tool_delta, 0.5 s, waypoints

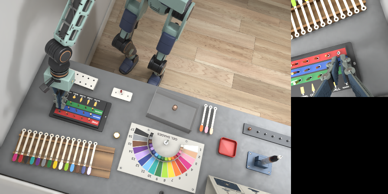R -222 1094 392, -10 94 -32, -96 -1 27, 7. Base. Camera 1161, 11 92 37, 99 -11 0

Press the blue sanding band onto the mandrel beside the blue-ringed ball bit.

R498500507500500500493 B500500500
